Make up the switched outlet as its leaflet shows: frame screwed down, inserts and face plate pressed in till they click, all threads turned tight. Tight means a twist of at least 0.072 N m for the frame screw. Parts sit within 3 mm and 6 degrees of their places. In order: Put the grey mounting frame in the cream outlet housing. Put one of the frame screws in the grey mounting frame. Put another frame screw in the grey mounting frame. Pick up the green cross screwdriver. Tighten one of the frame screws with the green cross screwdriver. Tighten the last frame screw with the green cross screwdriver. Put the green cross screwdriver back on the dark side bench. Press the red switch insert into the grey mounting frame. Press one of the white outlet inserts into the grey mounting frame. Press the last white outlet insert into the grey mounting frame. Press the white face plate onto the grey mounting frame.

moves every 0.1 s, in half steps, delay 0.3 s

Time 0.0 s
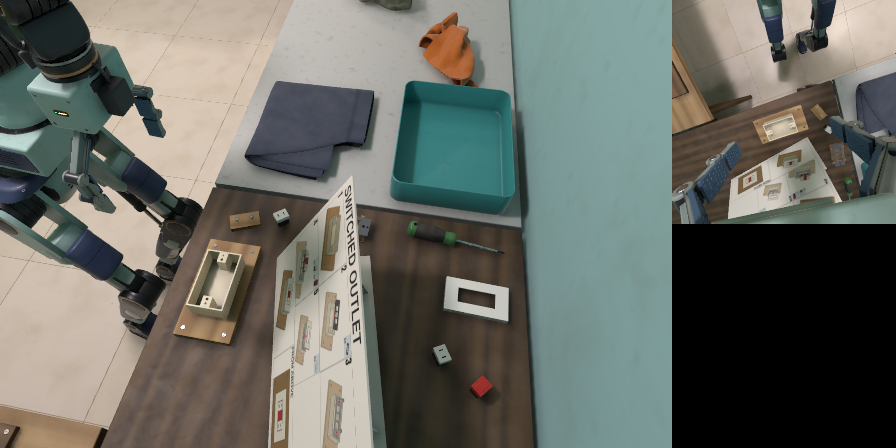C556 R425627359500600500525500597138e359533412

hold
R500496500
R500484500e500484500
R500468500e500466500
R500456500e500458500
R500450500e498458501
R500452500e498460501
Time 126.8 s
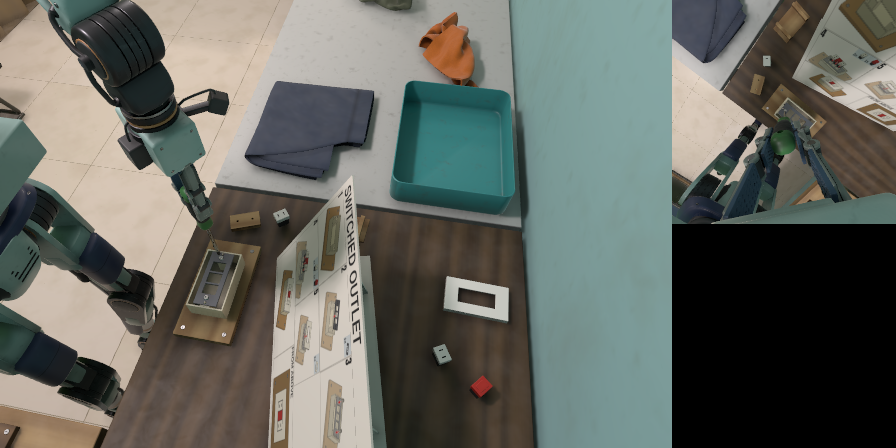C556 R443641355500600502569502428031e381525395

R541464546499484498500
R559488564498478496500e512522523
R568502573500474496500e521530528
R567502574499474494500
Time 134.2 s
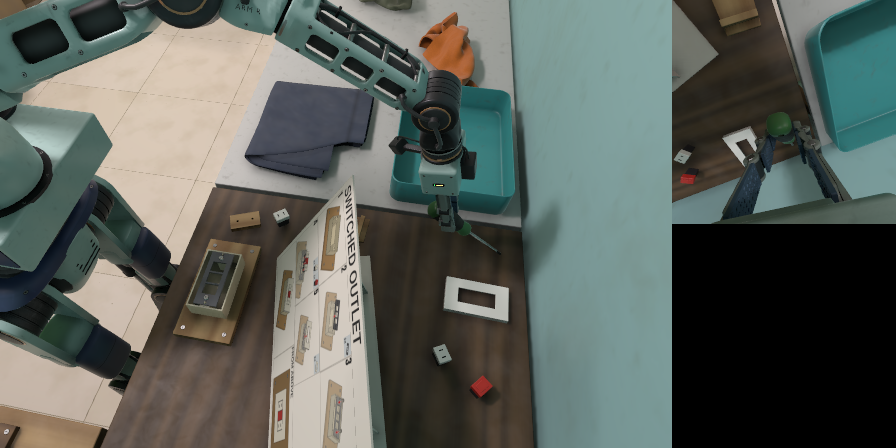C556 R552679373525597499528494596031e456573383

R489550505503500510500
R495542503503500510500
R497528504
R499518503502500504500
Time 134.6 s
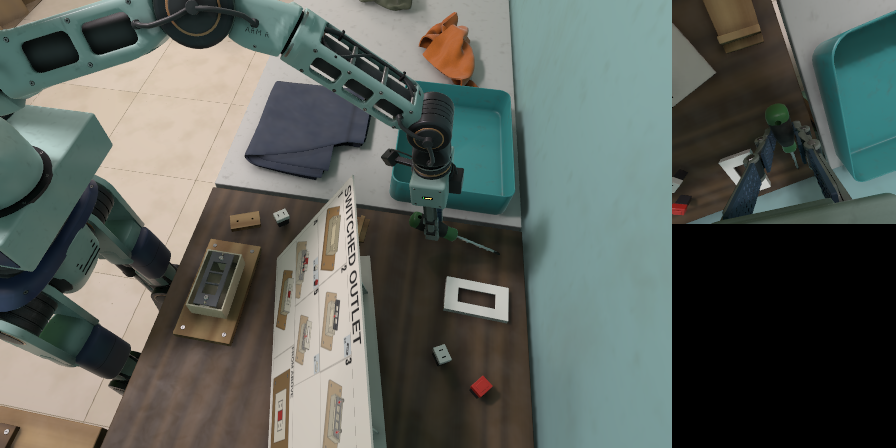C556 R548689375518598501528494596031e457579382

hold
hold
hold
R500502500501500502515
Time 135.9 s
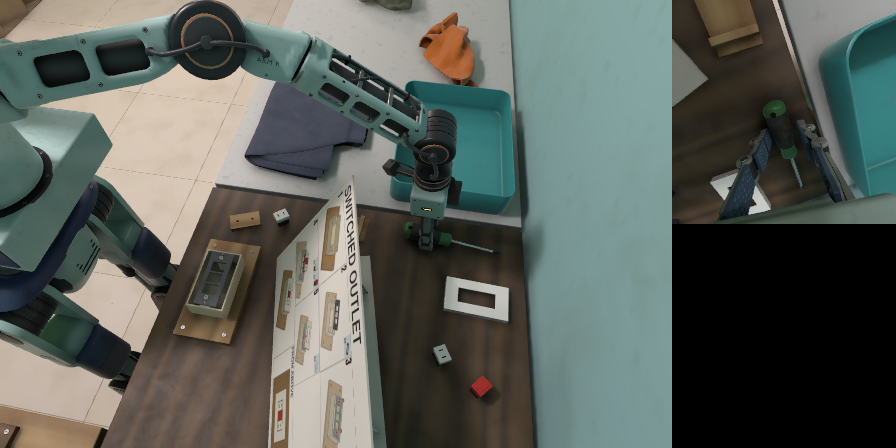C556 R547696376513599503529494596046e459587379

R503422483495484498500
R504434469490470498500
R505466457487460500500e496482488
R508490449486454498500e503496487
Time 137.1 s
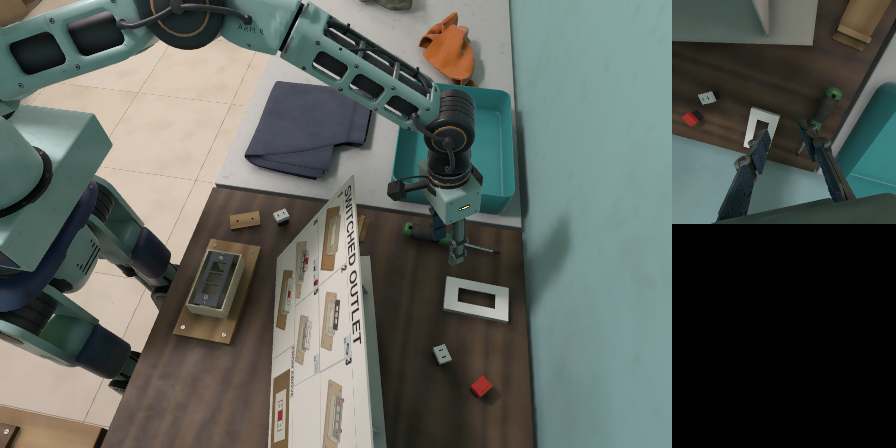C556 R550676355518598491463515592050e458573373

R508500449482454505500
R508500449482454505500
R508502449480454505500
R508502449480454505500
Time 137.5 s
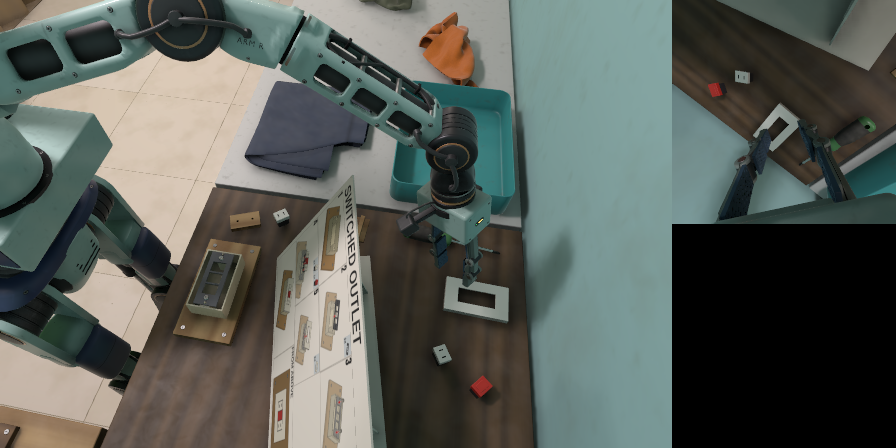C556 R552676343520597485432525569050e459572368

R508500449479454506500
R507500447479456508500
R508502449479454508500
R507502447479454508500
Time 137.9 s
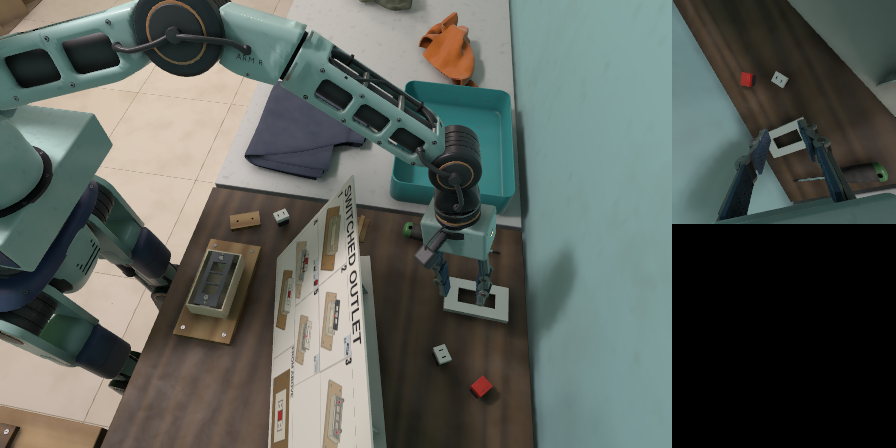C556 R554676332523595479412529536050e459573363

R508500449480456510500
R508500449479456511500
R507500447477454512500e503512487
R508500449479456511500e500510487
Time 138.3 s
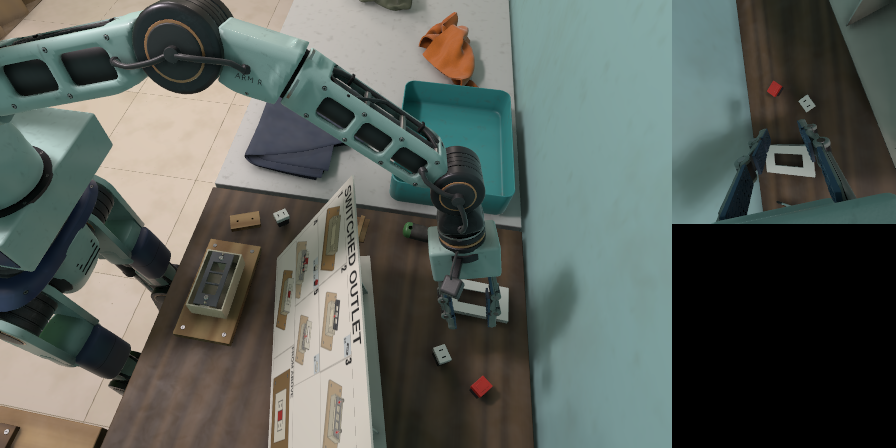C556 R555677320525593473403526499050e460574358

R508500453479460511500e501510479
R507502456480464510500e502510481
R506506459483468511500
R504510469487474509500
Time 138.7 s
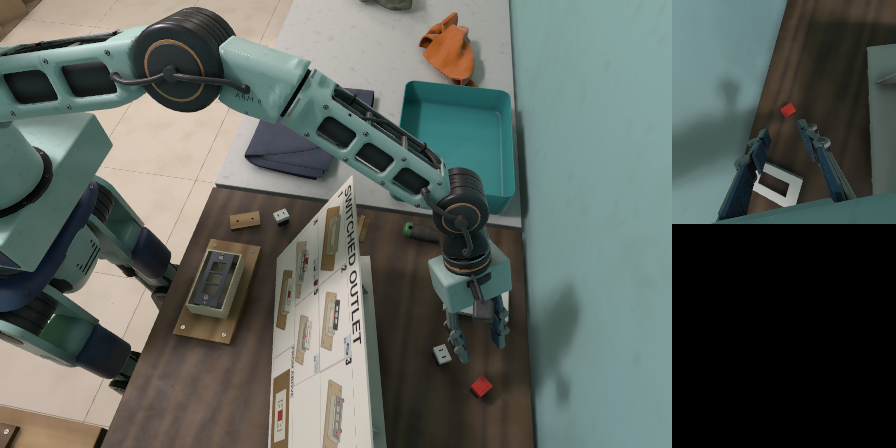C556 R557677309527590467408514463050e460577353

R502524481491484505500
R503532492
R502528499
R500518500500500500500
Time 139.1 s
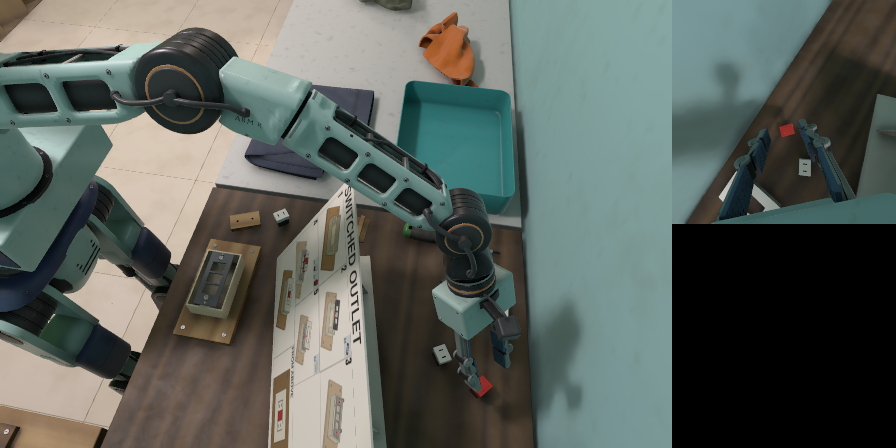C556 R558679300529588462420500439050e461582348

hold
hold
hold
hold
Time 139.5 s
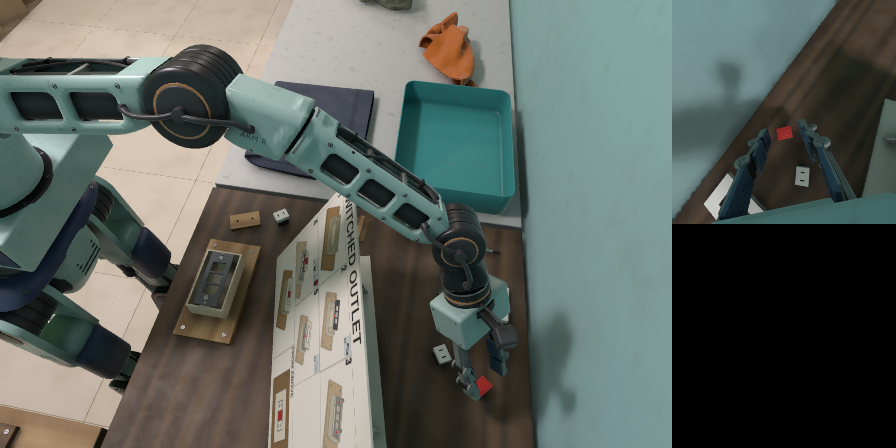C556 R559683299530588462421500438050e461585348

hold
R504508498
R507516496500502500500
R508522494500504500500
R508524494
R504524495
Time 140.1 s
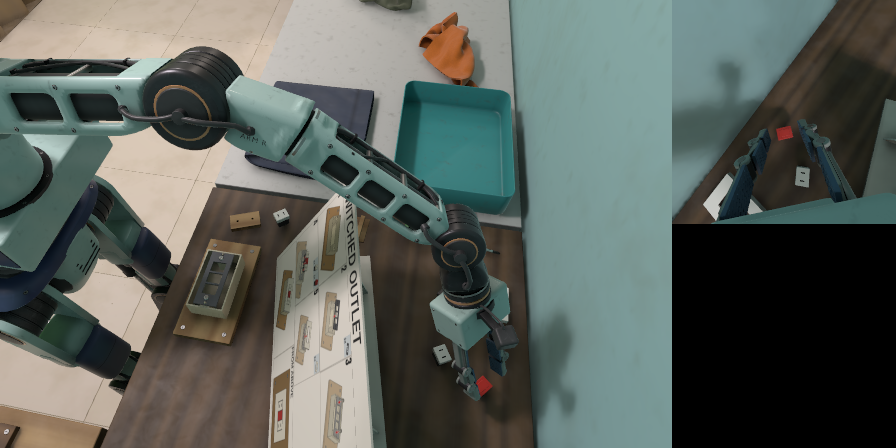C556 R559684299530588462421500438050e461586348

R502522499
R501516502
R503508501
hold
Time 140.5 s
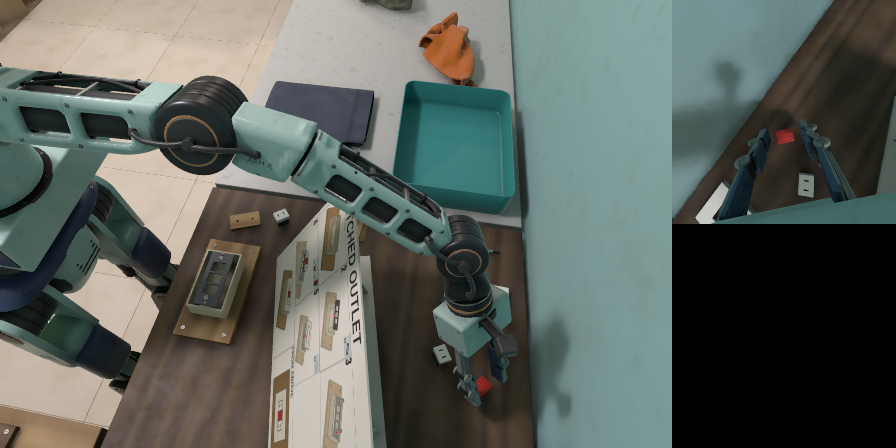C556 R560690298529588461420499440050e462595346

R499502498
R500502500502500499468
hold
hold
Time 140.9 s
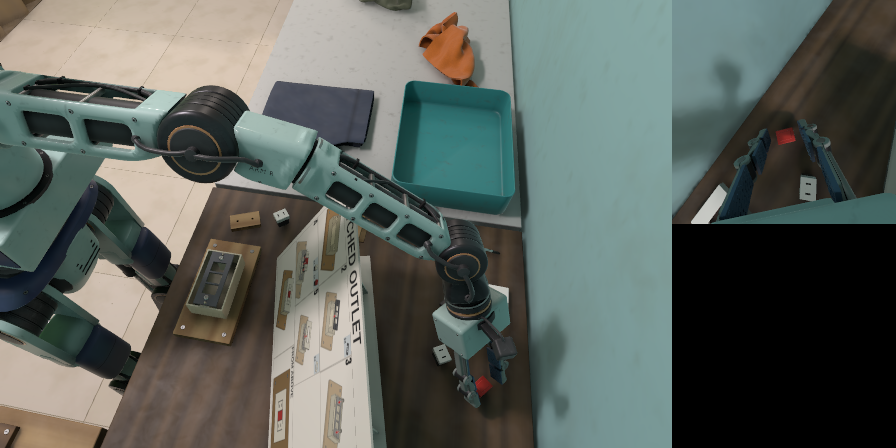C556 R561692298529588461420500440050e462596345

hold
hold
hold
hold
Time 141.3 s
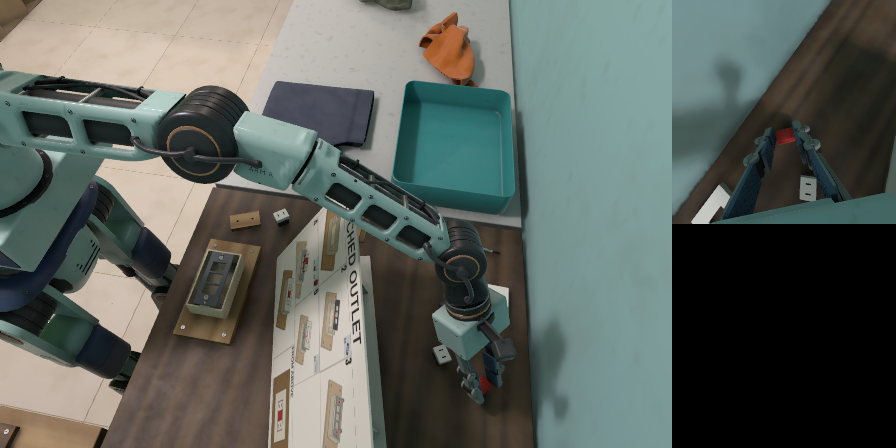C556 R561692298529588462420500440028e462596345

hold
R500488500
R498470501
R498444501
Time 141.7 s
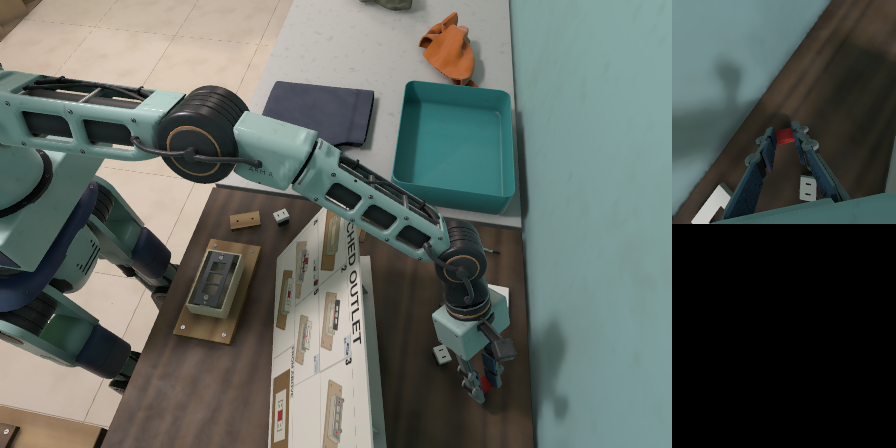C556 R561692298529588462420500440028e462596345

R498422501500502500500
R489408505
R479404511501504502500
R464406518501508502500
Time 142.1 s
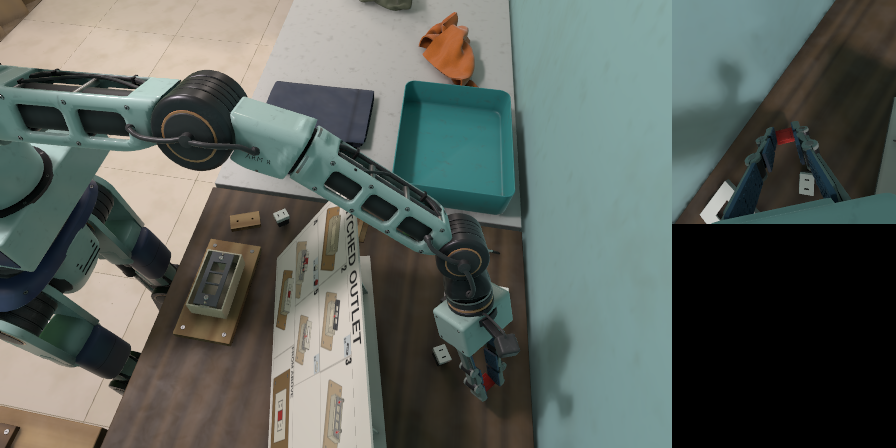C556 R560683298530588462420501440028e461585347

R449410524502512504500
R440418528502514504500e468410543
R438422529502514504500
R437422530502516504500
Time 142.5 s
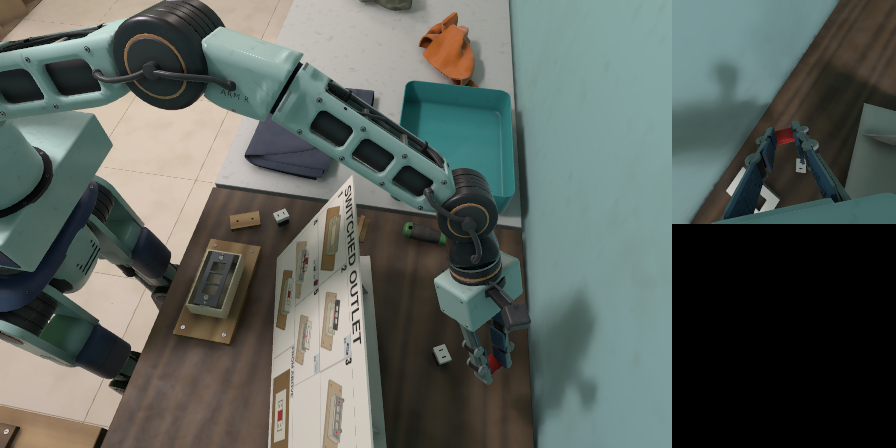C556 R556665300529588461418501442028e458569350

R436422528502516504500
R434420529502516504500
R436422528501514502500
R437422530501514502500
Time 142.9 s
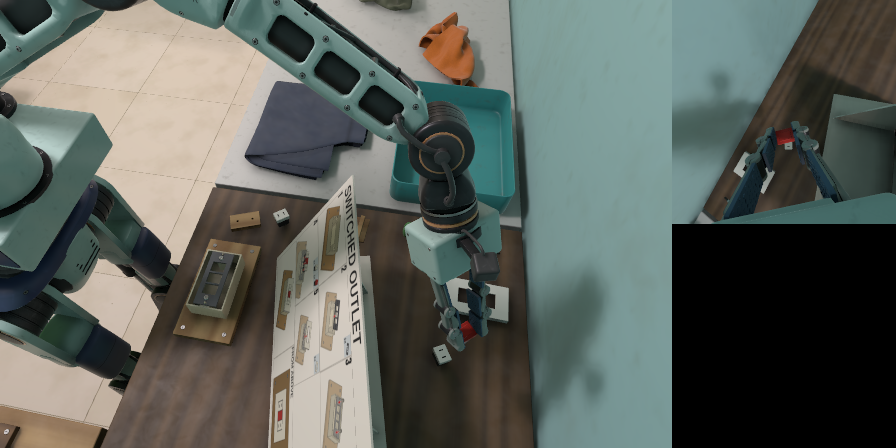C556 R541644308523589460412501452028e446544361

R436422528502516504500
R430430529502516504500e442452527
R421442526500516504500
R411458527499516503500
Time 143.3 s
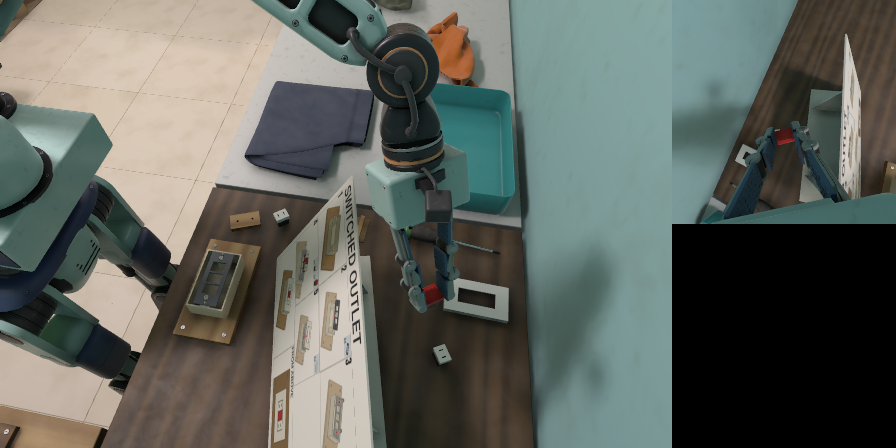C556 R528629313520589459408502460028e437533366

R402474527499518503500
R402504527499518503500
R409532528500518504500
R419552530500518504500
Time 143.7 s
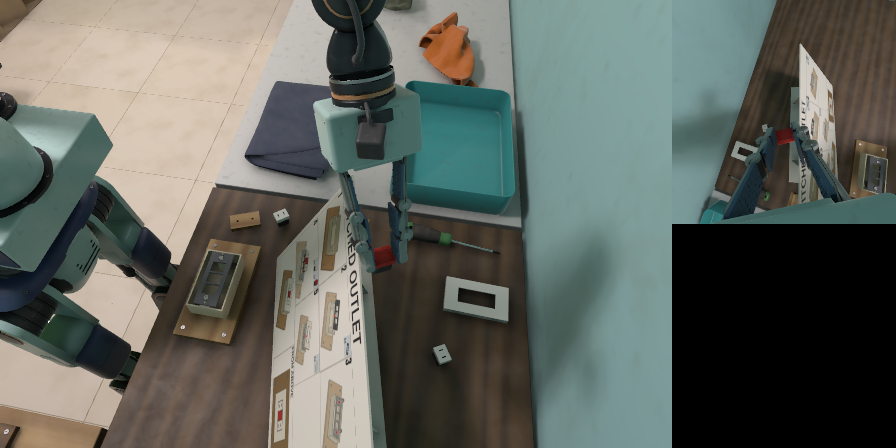C556 R511616320514589457404501471028e422521370

R421562531499518503500
R421566531498516501500e484498526
R421566531498516501500e488502529
R425568529501516502500e497506529
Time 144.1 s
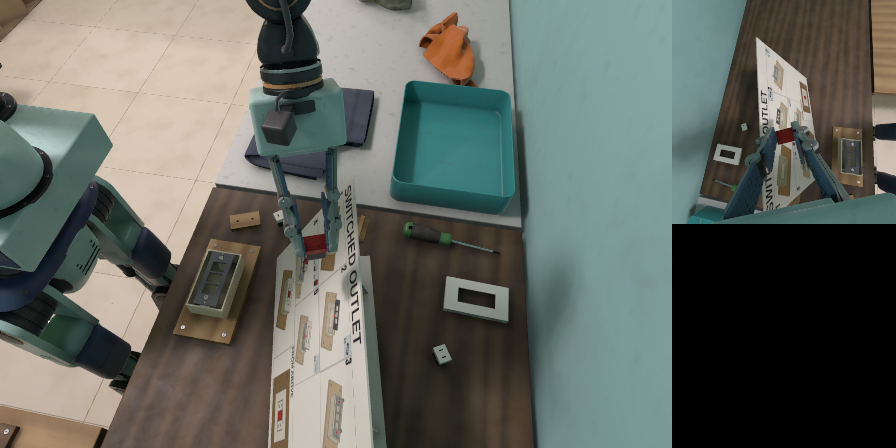C556 R491621326508589456401500483028e411515373

R427570528501516502500
R428572530498514501500
R430570529498514501500
R430572529500514500500
